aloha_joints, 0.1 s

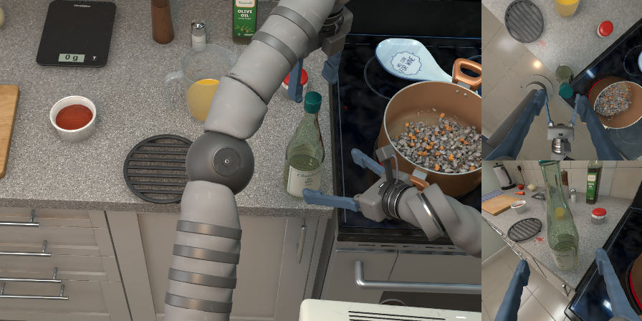R joints 56 39 -57 124 -158 72 14, 569 -14 135, 63 58 -51, 68 -73 1, 124. L joints 120 -1 -102 34 -116 139 -162, 629 44 345, 0 0 -100, 58 -82 0, 62. Camera -270 186 1394, 57 -1 -82, 0 -100 2
[2.093, -0.020, -1.786, 0.585, -2.018, 2.419, -2.829, 0.50, 0.981, 0.681, -0.996, 2.170, -2.752, 1.253, 0.236, 1.00]

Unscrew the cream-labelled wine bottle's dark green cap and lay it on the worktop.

[2.092, -0.023, -1.785, 0.581, -2.018, 2.417, -2.828, 0.50, 0.982, 0.675, -0.998, 2.161, -2.753, 1.250, 0.234, 1.00]
